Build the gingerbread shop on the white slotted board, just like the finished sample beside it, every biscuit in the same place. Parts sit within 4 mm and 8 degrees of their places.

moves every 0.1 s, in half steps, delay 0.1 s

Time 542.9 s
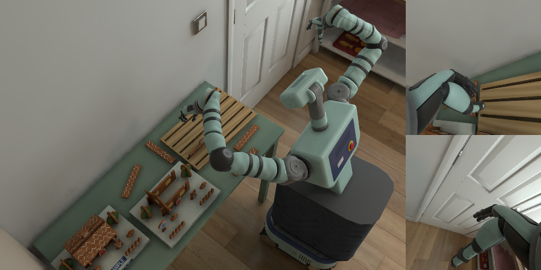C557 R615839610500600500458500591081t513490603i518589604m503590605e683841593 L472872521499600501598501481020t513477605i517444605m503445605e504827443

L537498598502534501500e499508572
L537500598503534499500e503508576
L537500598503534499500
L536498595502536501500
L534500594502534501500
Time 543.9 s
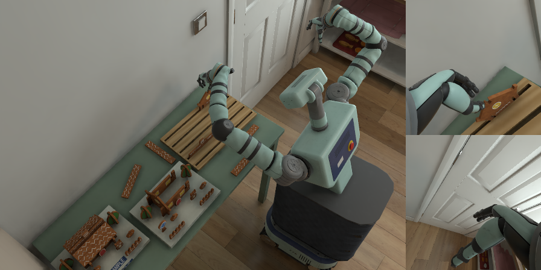C557 R615839611500600500458500591081t513490603i518589604m503590605e683841593 L489878567500600500574500433020t513477605i517444605m503445605e507836476

L501504498
hold
hold
hold
hold
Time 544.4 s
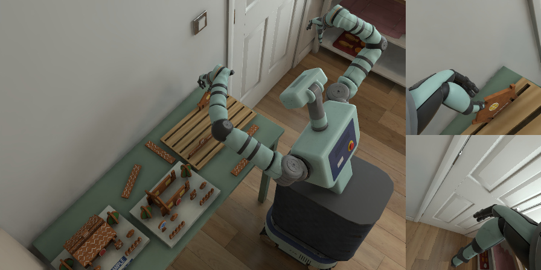C557 R615839610500600500458500591081t513490603i518589604m503590605e683841593 L489880568500600501574501433020t513477605i517444605m503445605e506837476

L499498493
hold
hold
L500496496
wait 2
L505508496
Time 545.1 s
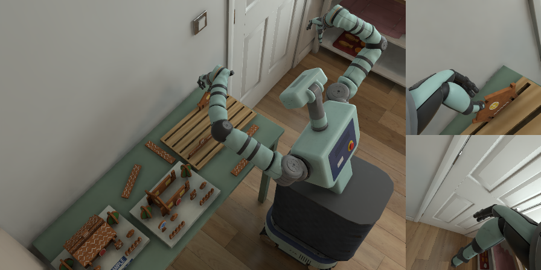C557 R615839610500600500458500591081t513490603i518589604m503590605e683841593 L489880567500600501574501433020t513477605i517444605m503445605e506837475

L506522497498502499500
L505536496
L502544496
L499540497
L502530496
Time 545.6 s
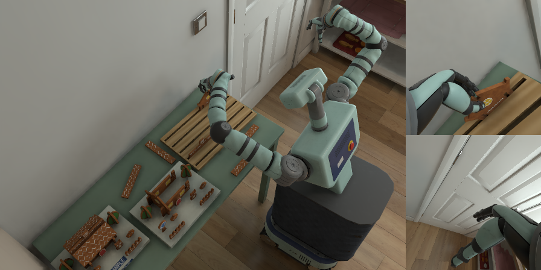C557 R615839610500600500458500591081t513490603i518589604m503590605e683841593 L489888567500600500574500432020t513477605i517444605m503445605e505840475

L502514496
hold
hold
Lt500496500i500503500m500502501
Lt500493500i500505500m500504501
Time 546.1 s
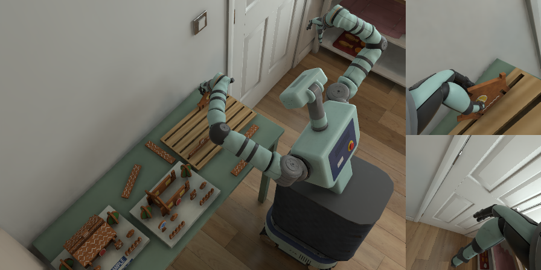C557 R615839610500600500458500591081t513490603i518589604m503590605e683841593 L489892567500600500573500432020t513477605i517444605m503445605e504842475

Li500505500m500505500
Lt500494500i500506500m500506500
Lt500494500i500506500m500506500
Lt500494500i500506500m500506500
L502496496t500497499i500502499m500501499
